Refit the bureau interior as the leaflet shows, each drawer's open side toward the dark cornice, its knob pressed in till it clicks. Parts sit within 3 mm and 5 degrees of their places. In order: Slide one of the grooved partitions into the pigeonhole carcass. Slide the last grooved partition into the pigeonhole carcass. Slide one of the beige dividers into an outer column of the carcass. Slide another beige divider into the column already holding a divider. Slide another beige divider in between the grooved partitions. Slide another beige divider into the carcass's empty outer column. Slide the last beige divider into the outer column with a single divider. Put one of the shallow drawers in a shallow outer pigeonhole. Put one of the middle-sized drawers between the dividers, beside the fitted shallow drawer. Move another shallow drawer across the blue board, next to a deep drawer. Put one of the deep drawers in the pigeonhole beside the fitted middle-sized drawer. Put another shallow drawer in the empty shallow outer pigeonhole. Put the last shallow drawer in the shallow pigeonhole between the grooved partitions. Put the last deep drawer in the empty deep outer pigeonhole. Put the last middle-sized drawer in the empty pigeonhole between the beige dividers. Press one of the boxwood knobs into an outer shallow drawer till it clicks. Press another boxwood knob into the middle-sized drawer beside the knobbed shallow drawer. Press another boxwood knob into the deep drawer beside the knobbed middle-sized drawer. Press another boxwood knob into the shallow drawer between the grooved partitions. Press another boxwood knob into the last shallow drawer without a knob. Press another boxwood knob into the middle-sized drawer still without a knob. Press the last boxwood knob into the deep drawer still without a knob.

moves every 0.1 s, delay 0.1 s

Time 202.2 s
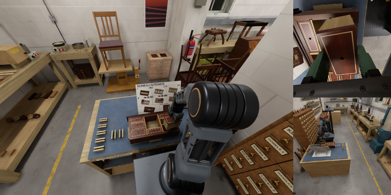C544 R547647352501600501527501404056e538538291 E489544

hold
hold
hold
R500505500
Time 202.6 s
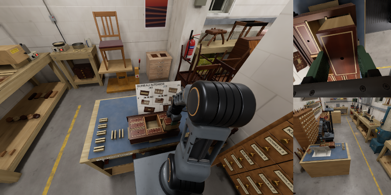C544 R545649351500600501518501402056e538539291 E489544

R500510499
R501512499
R501514500
R500521500
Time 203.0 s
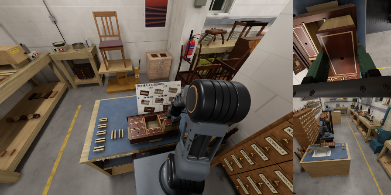C544 R546655351500600501518501402056e539540296 E489544

R500528500
R500530500
R500529500
R500523500
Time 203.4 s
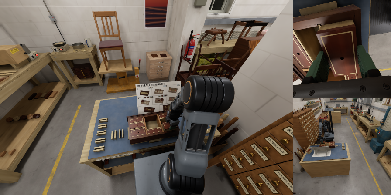C544 R546668351500600501518501402056e540545307 E489544

R500515500
R500507499
hold
hold
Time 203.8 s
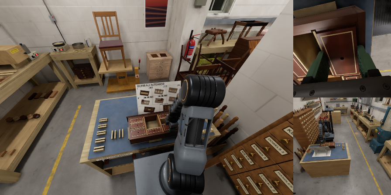C544 R546672351500600501518501402056e541547311 E489544

R500500500500500500514
R500500500500500500505
hold
hold
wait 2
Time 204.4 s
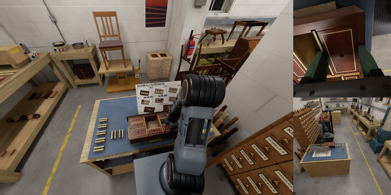C544 R546672351500600501518501402061e541547311 E489544

R501498501500501500500
R505489506500504500500
R511481513501509500504
R521482524503517500500
R529487533504524500500
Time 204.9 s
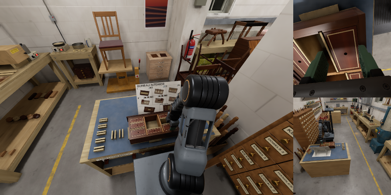C544 R548667354500600502512502401061e541545308 E489544

R533492538504527501500
R534495539505528501500
R534497539505529502500
R534497539505528502500
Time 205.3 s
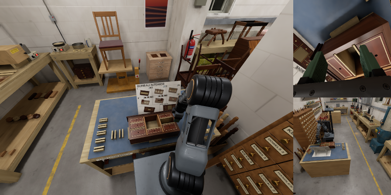C544 R562663369500600508473508404065e547548312 E489544

R534497539505528502500
R534497539505528503500
R534497538505528504500
R534497538505528504500
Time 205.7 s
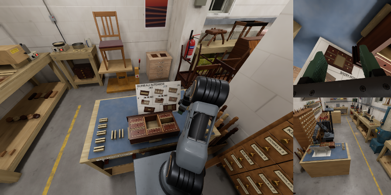C544 R577662386501599515435512425065e554555320 E489544

R534497539505528504500
R534497539506527504500
R534498539506527505500
R534498538505527506500
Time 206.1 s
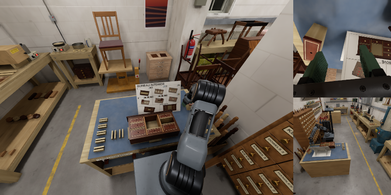C544 R592661403502598521409511459065e561565327 E489544

R532501537505526506500
R530505535505524505500
R522511526504518504500
R514516516503511503500
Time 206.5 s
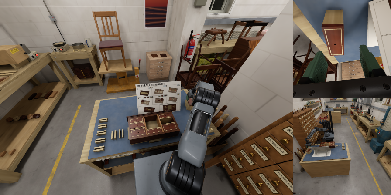C544 R606661418502596527400503497065e568581335 E489544

R506511508502505501500
R501504503501502500500
hold
R500500500
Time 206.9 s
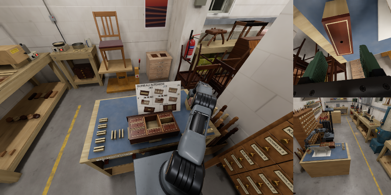C544 R610665423503595530400500509065e571589337 E489544

R500502501
R500511503
R500520506
R500521507
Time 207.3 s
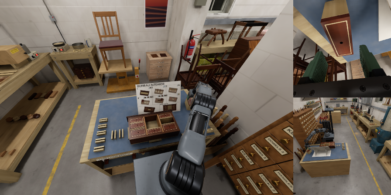C544 R610667423503595530400500508065e571590338 E489544

R500517505
R500510503
hold
hold
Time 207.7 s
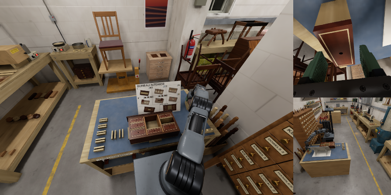C544 R610675425503595530400500508065e571598340 E489544

R500499499501500500460
R500500500500500500460
R500500500500500500460
hold
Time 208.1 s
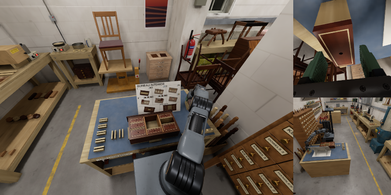C544 R610675426503595530400500508065e571598340 E489544

hold
hold
R500500500500500500460
R500500500500500500460
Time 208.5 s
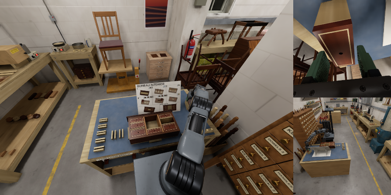C544 R610675426503595530400500508047e571597340 E489544

R500500500500500500490
R500500500500500500490
R500500500500500500490
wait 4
R500485500
R499469499
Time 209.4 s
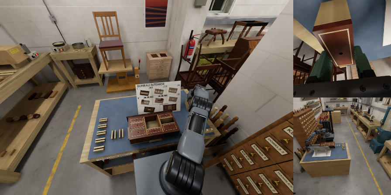C544 R610674425503595530400500508045e571598340 E489544

R498455498500498500500
R496451497499497500500
R493449495498495499500
R489449491498492499500
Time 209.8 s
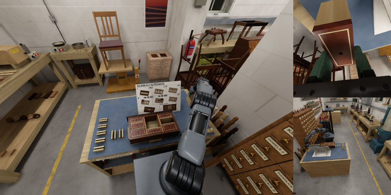C544 R608655425502595530400501505045e570587337 E489544

R483453485497487499500
R476461479496482498500
R467476472496476498500
R461490467495471499500
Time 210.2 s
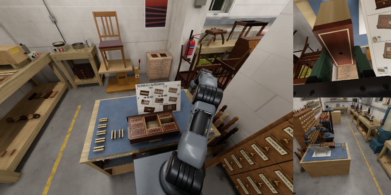C544 R600636417499597526402503483045e565572331 E489544

R459499464495469499500
R459503464496469500500
R458503463496469501500
R458503464497468501500
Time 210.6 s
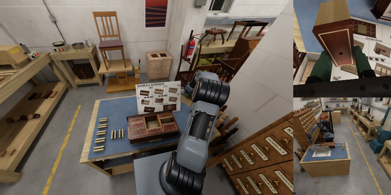C544 R580636400489598516423502437045e555555319 E489544

R459503464498468502500
R459504464498468503500
R459503464499468503500
R458503464500468504500
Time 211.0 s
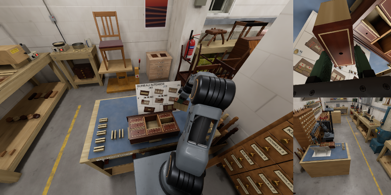C544 R564637387482598508455499411045e550549312 E489544

R459504464500469505500
R461507466500470505500
R465512470501473505500
R470518474501478505500
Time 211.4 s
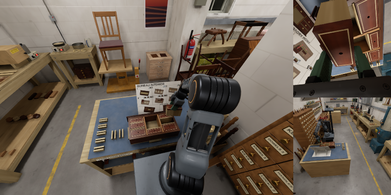C544 R547639372475597499499499400045e544544304 E489544

R480522483501485503500
R490523491500492502500
R496515496500497501500
hold
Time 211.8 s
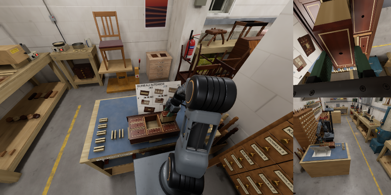C544 R540648365471596495518500402045e542544305 E489544

hold
hold
R500505500
R500509500
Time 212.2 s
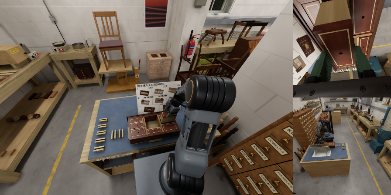C544 R540649365471596495518500402045e542544306 E489544

R500512500
R500514500
R500521500
R500527500
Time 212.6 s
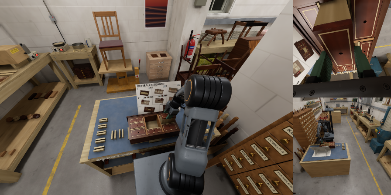C544 R540655365471596495518500402045e543546309 E489544

R500530500
R500529500
R501523500
R501515500
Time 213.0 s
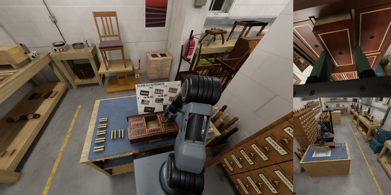C544 R540668365471596495519500402045e544551317 E489544

R500507500
hold
hold
R500500499500500500514
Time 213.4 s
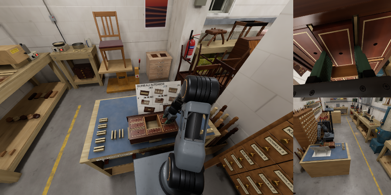C544 R540671365471596495518500402045e545553320 E489544

R500500499500500500506
R500500500
hold
hold
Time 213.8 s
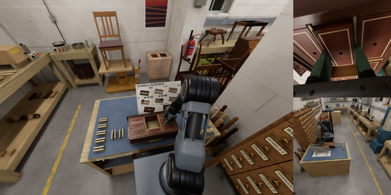C544 R540671365471596495518501402050e545553319 E489544

hold
R501498500
R503487498500499500500
R508475494500498499478
R520470487501494498500
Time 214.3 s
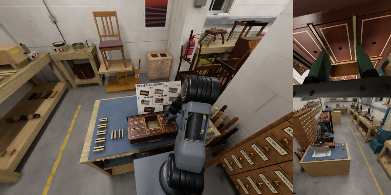C544 R541667364472596495519501402047e545550315 E489544

R531472480502490496500
R536475477502489496500
R538477475501489496500
R539477475501488495500
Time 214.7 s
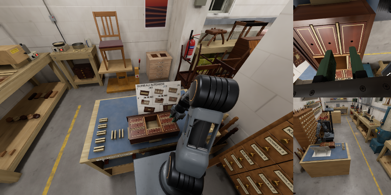C544 R552656357477597495531502405029e546544305 E489544

R538480475501488495500
R535492477501489495500
R530507480500490496500
R520524488500494497500
